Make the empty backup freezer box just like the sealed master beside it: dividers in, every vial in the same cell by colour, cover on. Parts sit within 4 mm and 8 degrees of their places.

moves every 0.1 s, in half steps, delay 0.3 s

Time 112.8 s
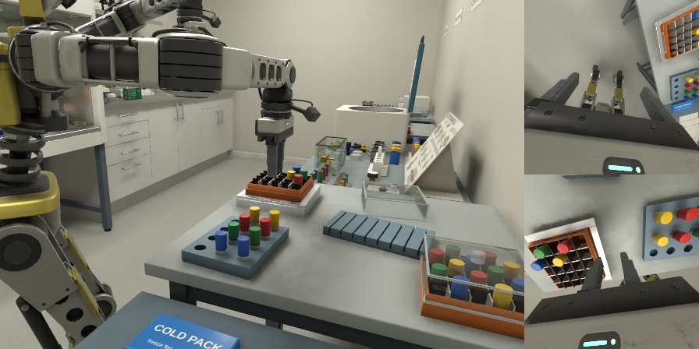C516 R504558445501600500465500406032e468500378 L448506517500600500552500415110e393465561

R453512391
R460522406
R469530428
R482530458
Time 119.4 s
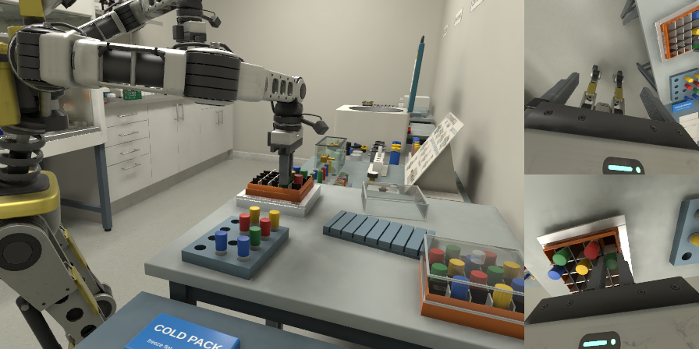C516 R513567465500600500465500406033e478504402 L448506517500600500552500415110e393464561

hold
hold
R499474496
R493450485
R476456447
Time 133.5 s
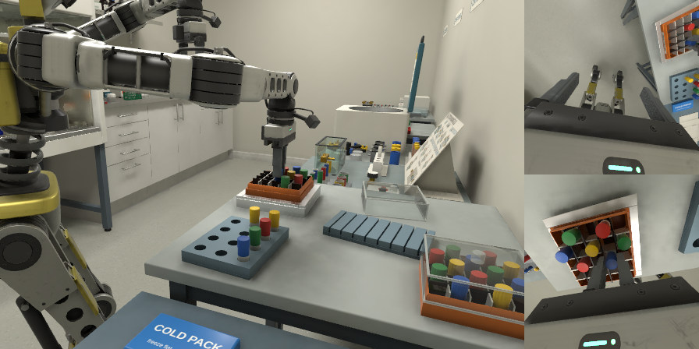C516 R509567473500600500466500406020e479507408 L448506517500600500552500415110e393464561

hold
hold
hold
hold
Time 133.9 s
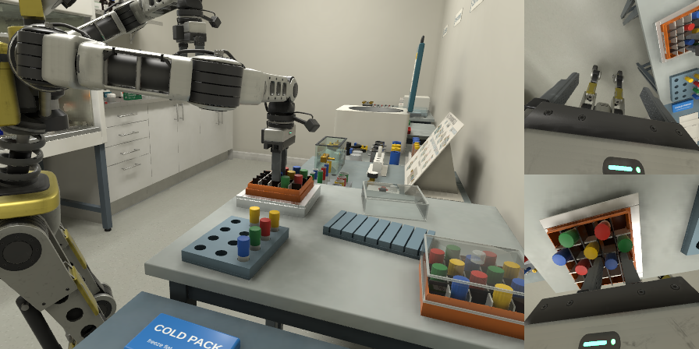C516 R509567473500600500466500406032e479507408 L448506517500600500552500415110e393464561

hold
R500474497
R496452487
R486456451
R474474411
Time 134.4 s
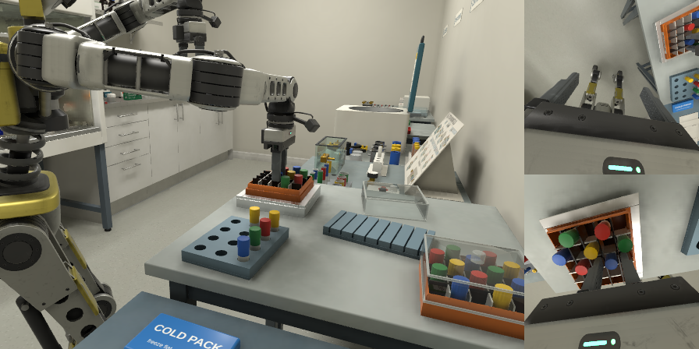C516 R509565473500600500466500406032e479506408 L448506517500600500552500415110e393464561

R468488389
R465498383
R467506385
R468512389
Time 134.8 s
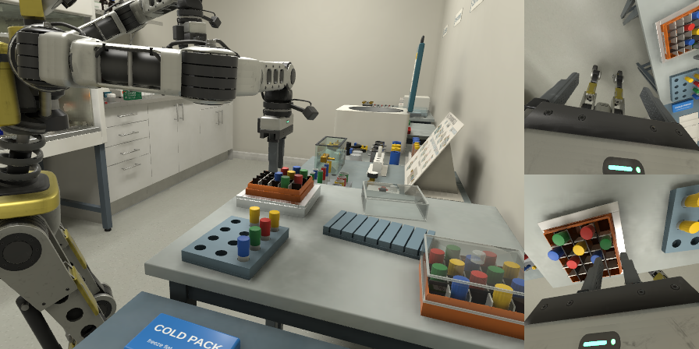C516 R504558456500600500466500406032e474503390 L448506517500600500552500415110e393464561

R473524404
R479530427
R487530459
R494526483
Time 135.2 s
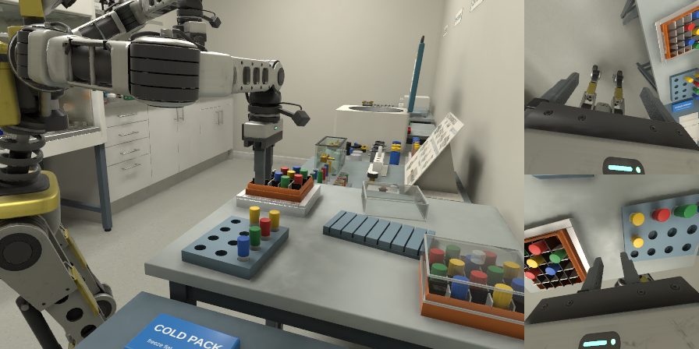C516 R498560434500600500466501406032e462502369 L448506517500600500552500415110e393464561

hold
R501504499
hold
hold
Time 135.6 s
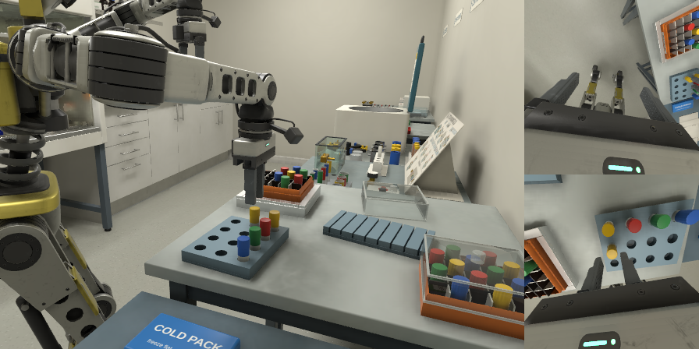C516 R495566426500600500466500406032e458502365 L448506517500600500552500415110e393464561

hold
R500514500
R500528500
R500530500
R500524500
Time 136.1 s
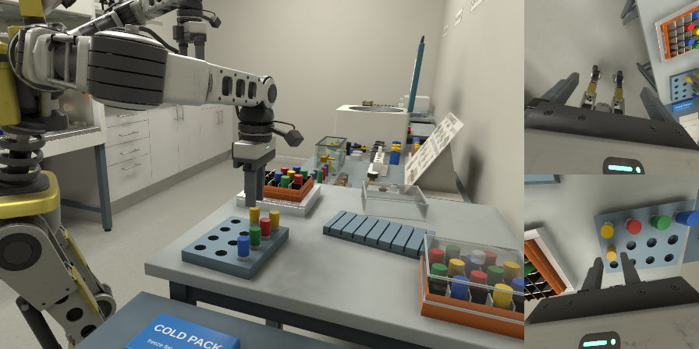C516 R495568426500600500466500406032e458503365 L448506517500600500552500415110e393464561

R500514500
R501506501
hold
hold
